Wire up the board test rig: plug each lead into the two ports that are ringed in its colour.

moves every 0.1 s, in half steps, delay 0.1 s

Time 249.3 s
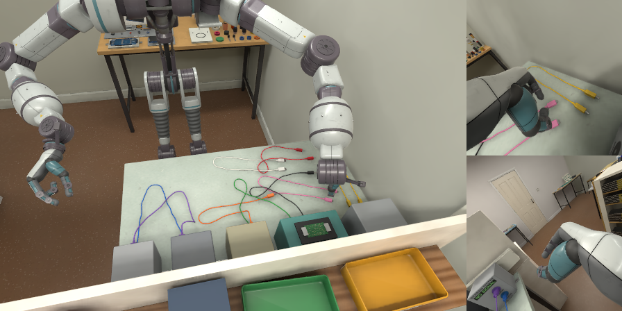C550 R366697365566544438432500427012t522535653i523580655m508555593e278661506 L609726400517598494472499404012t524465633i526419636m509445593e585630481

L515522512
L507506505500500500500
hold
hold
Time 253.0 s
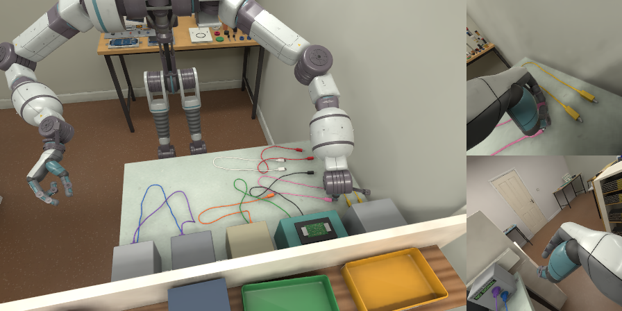C550 R366698366566544439432500427012t522535653i523580655m508555593e278661506 L615737401517598496476500403001t524459632i527429635m509446582e580637476

L478446502500506500500t501497499i501503498m500499498e524466522
L459442506499514502500t500498500i500503499m500499499e529462530
L443440509499522502500t500497499e532462535
L434442512502530501500i500504498e530466539
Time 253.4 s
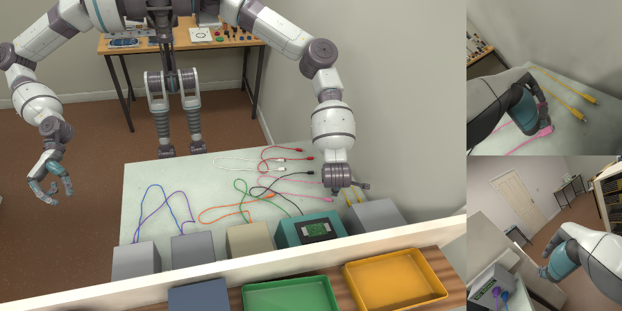C550 R366698365566544439432500427012t522535653i523580655m508555593e278661506 L611727401517598495472500404001t525459633i527429635m509445579e585631481

L427446511502534501500t501495498i501505497e528468534
L426448511502536501500i501506497e523470530
L424446508501536503500t501494498
L426446509501538503500
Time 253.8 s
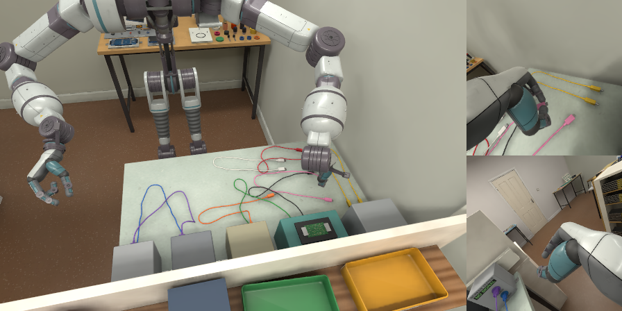C550 R366698366566544439432500427012t522535653i523580655m508555593e278661506 L597716403516598491451500413001t524459633i527429635m509445579e590624488

L426448511501538503500t501493498i501507497
L426448511502536501500
L425446506502536501500e508474512
L426448509501536503500e507474509
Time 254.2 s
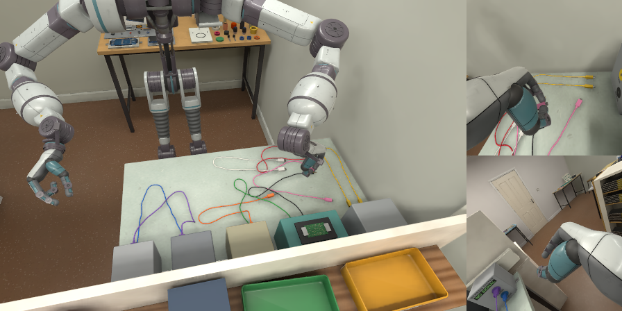C550 R366698365566544439432500427012t522535653i523580655m508555593e278661506 L582704405513598487430500429001t525458633i527429636m509445579e593620493

L426450509501536503500e507476509
L423456512501536503500e505482504
L420460508500538500500
L416466507500538500500
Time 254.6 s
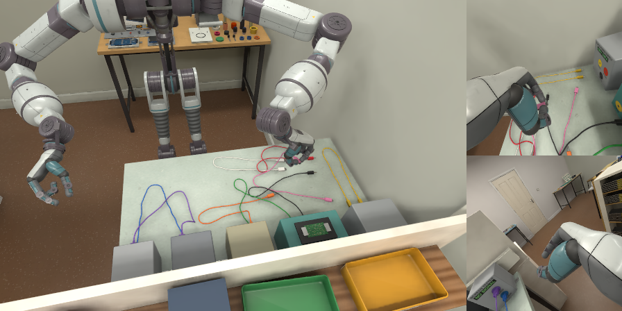C550 R366698365566544439432500427012t522535653i523580655m508555593e278661506 L567694407509598485414500449001t525458633i527429636m509445579e595615495

L412474508501536503500
L410484507501536503500e492494480
L410494507499536502500e490496475
L410500507500538500500e487500472
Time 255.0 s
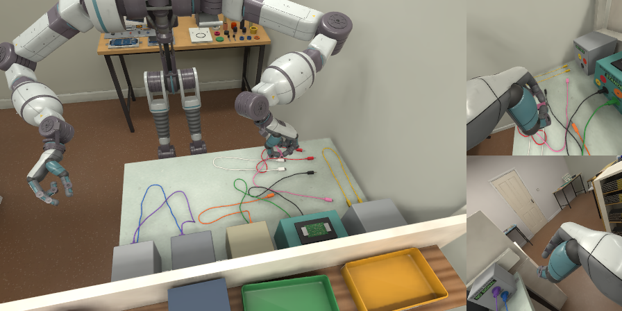C550 R366698365566544439432500427012t522535653i523580655m508555593e278661506 L549689409505598483404500473001t525458633i527429636m509445579e594614492

L410504507502536501500e486504469
L410504507501536503500t501494498m500499499
L410508507501536503500t501493497
L409508509499538502500t501495498i501506497
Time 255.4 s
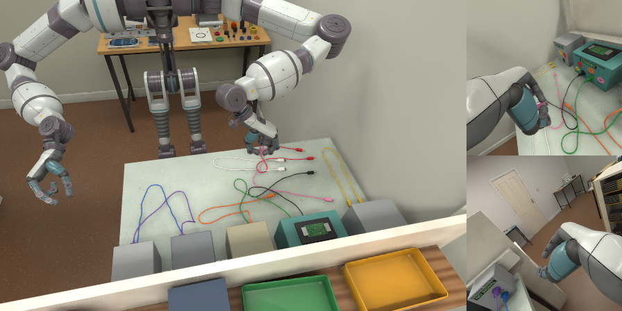C550 R366698365566544439432500427012t522535653i523580655m508555593e278661506 L531689410501599483400500498001t525458633i527429636m509444579e591614486

L410508507499538502500t501497499i501504498m500500501e478506462
L428506505499530502500m500501502e482502468
L463502501t500497499
L491502501m500501502
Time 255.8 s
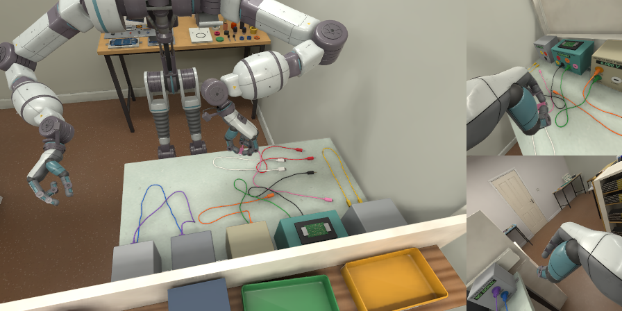C550 R366698365566544439432500427012t522535653i523580655m508555593e278661506 L513690411496598483403500523001t525459633i527429636m509444579e587616479

hold
hold
L465502502500514500500
L428504505500530500500e477504466
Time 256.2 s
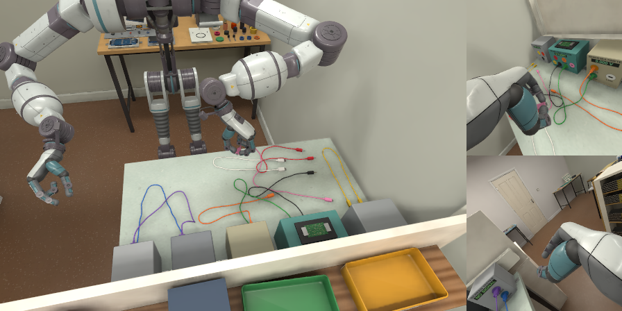C550 R367698365566544439432500427012t522535653i523580655m508555593e278661506 L512690411496598483403500524001t525459633i527429636m509445581e587616478

L405508507500538500500e469506452
L409510504500538500500e466506453
L410518507502536501500e466514455
L412518506499536502500e463512456
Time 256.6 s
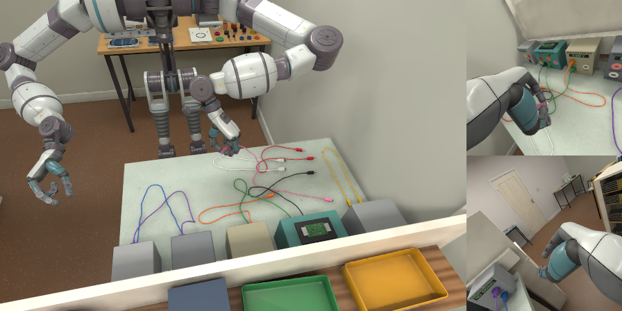C550 R366698365566544439432500427012t522535653i523580655m508555593e278661506 L496692413493599485411501545001t524459633i527429636m509445581e581618470

L412526506499538502500e463514456
L415532505499538502500t501495498i501505497m500500499e464518459
L416532503501538503500i501506497m500499498e463518463
L418536503501536503500t501494498e462518464
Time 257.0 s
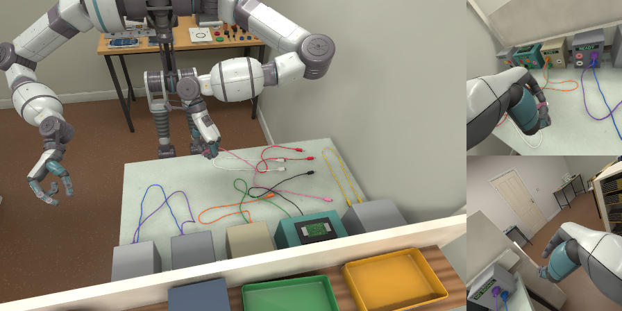C550 R366698366566544439432500427012t522535653i523580655m508555593e278661506 L478697414489599487426501567001t525459633i527429636m509445581e573620461

L418540503499536502500t501493497i501507496e460520464
L418542503499538502500e459522466
L418542501499538502500e459520467
L420542502499538502500e458518469
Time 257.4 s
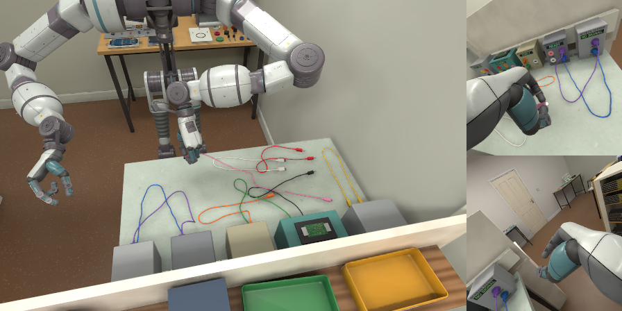C550 R366698365566544439432500427012t522535653i523580655m508555593e278661506 L461705415486599491445500584001t525458633i527429636m509444579e564624453

L420542502499536502500m500500499e456518469
L418542503501536503500e455518471
L418540501501536503500e454518470
L418540501499538502500e453516472
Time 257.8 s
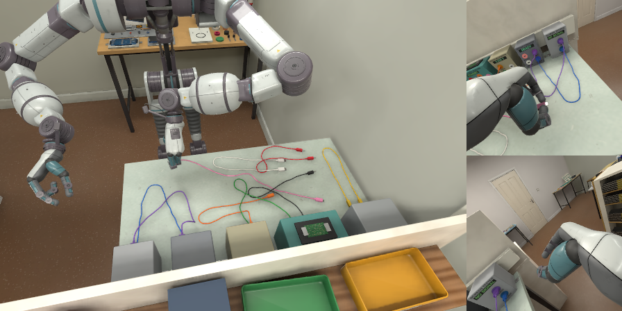C550 R366698365566544439432500427012t522535653i523580655m508555593e278661506 L444713415484599495468500595001t525458633i527429636m509444579e555628446

L420544502499538502500e453516472
L420542502499536502500e450514473
L422546503501534503500e450520475
L427550502501528503500e448524479
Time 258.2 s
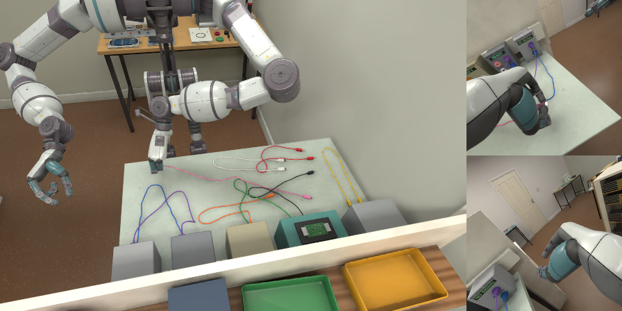C550 R366698365566544439432500427012t522535653i523580655m508555593e278661506 L427722416484599499494500600001t525458633i527429636m509444578e544631439

L440552501499520502500e454530485
L458548499499510502500e464532493
L478546502499504502500e478532500
L493536502t501495498i501506497
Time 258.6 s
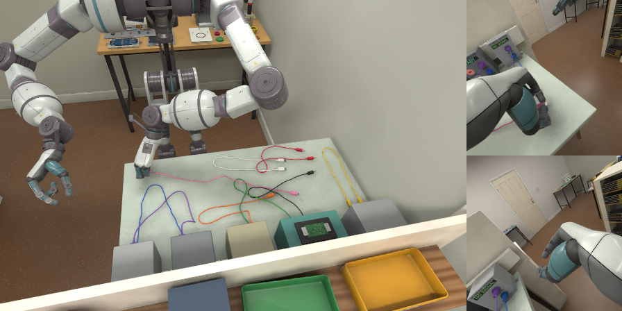C550 R366698365566544439432500427012t522535653i523580655m508555593e278661506 L415732417484599502509500600001t525458633i527429636m509444578e534636436

L500518500t500498499i500502499
L500506500t500501500i500499500
hold
Lt500501500i500499500
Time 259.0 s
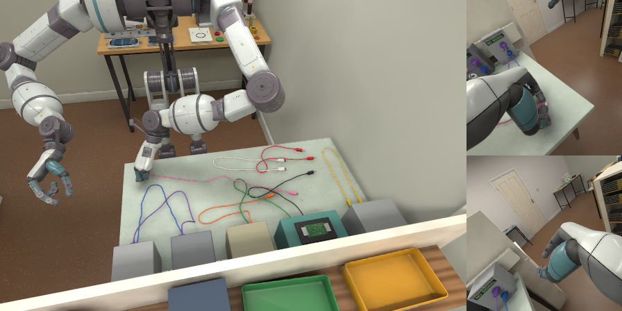C550 R366698365566544439432500427012t522535653i523580655m508555593e278661506 L414736417483599501509500600002t525459633i527429636m509444578e533640436

Lt500501500i500499500
Lt500503500i499496500
Lt500507500i499490500m500501504
Lt500512500i498485499m500502508
Lt500509500i498486499m500501510
